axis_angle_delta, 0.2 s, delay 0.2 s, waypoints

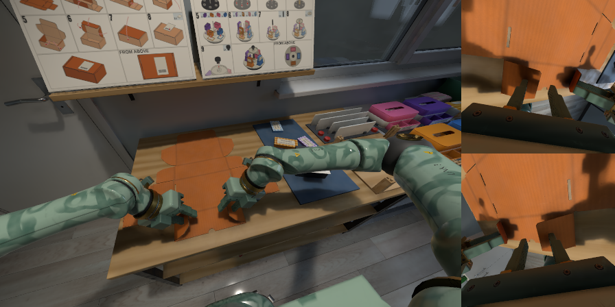R 392 -65 61, 0 50 -87, 0 -87 -50, 41. L 393 63 59, 1 -49 -87, 2 -87 49, 41. Base. Head -14 46. Camera 180 -20 529, 67 -17 -72, -25 -97 0

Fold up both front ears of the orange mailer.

right position: 0.1 0.5 -2.5; rotation: 0.95 -0.31 -0.09 0.4; gripper: 3.6
left position: 0.0 -0.5 -2.5; rotation: 0.45 0.22 -0.86 0.2; gripper: 3.6
base: 0.0 0.0 0.0
